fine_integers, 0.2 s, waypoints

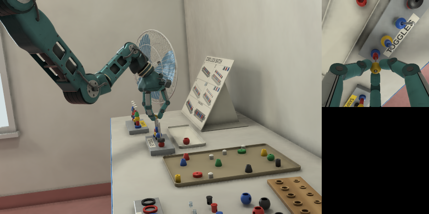R 485 315 879, 1 -1 -100, -100 8 -1, 16, tips 0 -16 152, 15 8 152, -14 8 152. Base. Camera 182 -1030 1163, 23 96 -18, 96 -25 -9
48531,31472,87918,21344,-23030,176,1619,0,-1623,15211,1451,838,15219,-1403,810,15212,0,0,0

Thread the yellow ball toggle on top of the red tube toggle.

48540,31419,84841,21279,-23069,22,175,0,-889,14929,414,174,14677,-370,249,14679,89,-1,2
